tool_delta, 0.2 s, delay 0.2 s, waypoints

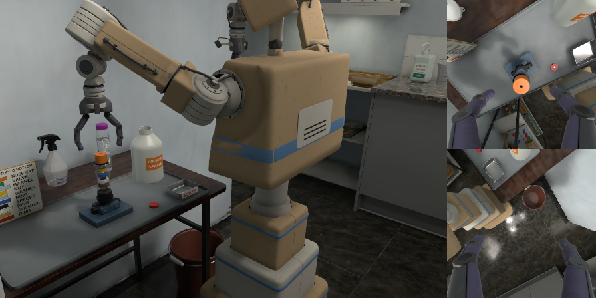R 54 244 1446, 0 100 0, -21 0 98, 126, tips 0 -74 146, 0 74 147. L -370 392 1066, 0 100 -1, 91 0 41, 96, tips 0 58 146, 0 -55 147. Base. Camera 645, 1 35 94, 100 -2 0

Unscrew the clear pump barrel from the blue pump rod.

R500500500i500500500 L500500565500500508474t500490500i500518490 B500500500
